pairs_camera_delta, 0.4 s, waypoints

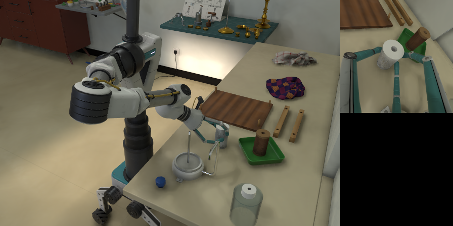R 218 91 1203, 78 41 47, 21 54 -82, 42, tips 0 -50 201, 14 8 200, -13 9 200. Camera 806, 0 -84 -55

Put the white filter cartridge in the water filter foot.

position x=+0 y=-25 z=-16 rotation rx=-0.1 ry=+0.3 rz=+0.0 grip=-15 thumb thumb_x=+0 thumb_y=+16 thumb_z=-1 index index_x=-4 index_y=-12 index_z=-3 middle middle_x=+4 middle_y=-12 middle_z=-3
